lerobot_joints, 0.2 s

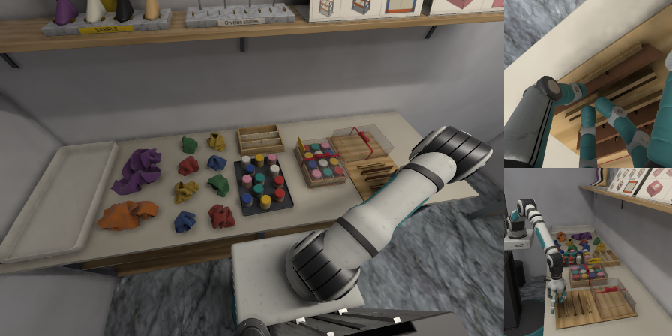R joints 63 56 73 -2 47 -64, 354 -598 67, 0 -6 -100, 100 2 0, 16, tips 0 -16 146, 113 -37 129, 10 13 147, -10 13 147, -113 -37 129. Torso joints 737. Base. Camera 14 172 854, 58 -9 -81, -16 -99 0
{"j1.pos": 63.4, "j2.pos": 56.4, "j3.pos": 73.3, "j4.pos": -1.6, "j5.pos": 47.3, "j6.pos": -63.6, "grip.pos": 10, "thumb_x.pos": 0.0, "thumb_y.pos": -16.2, "thumb_z.pos": 146.2, "index_x.pos": 112.8, "index_y.pos": -36.5, "index_z.pos": 129.1, "middle_x.pos": 9.7, "middle_y.pos": 12.9, "middle_z.pos": 147.0, "ring_x.pos": -9.5, "ring_y.pos": 13.2, "ring_z.pos": 146.8, "little_x.pos": -113.2, "little_y.pos": -36.7, "little_z.pos": 128.6, "t1.pos": 736.7, "forward.pos": 0.0, "left.pos": 0.0, "turn_left.pos": 0.0}

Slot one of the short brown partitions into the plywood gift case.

{"j1.pos": 63.4, "j2.pos": 57.9, "j3.pos": 72.9, "j4.pos": -1.7, "j5.pos": 46.2, "j6.pos": -63.5, "grip.pos": 6, "thumb_x.pos": 0.0, "thumb_y.pos": -12.6, "thumb_z.pos": 147.1, "index_x.pos": 113.1, "index_y.pos": -36.9, "index_z.pos": 128.7, "middle_x.pos": 6.2, "middle_y.pos": 8.9, "middle_z.pos": 147.0, "ring_x.pos": -7.0, "ring_y.pos": 9.7, "ring_z.pos": 146.8, "little_x.pos": -112.6, "little_y.pos": -36.4, "little_z.pos": 129.2, "t1.pos": 736.6, "forward.pos": -0.1, "left.pos": -0.1, "turn_left.pos": 0.0}
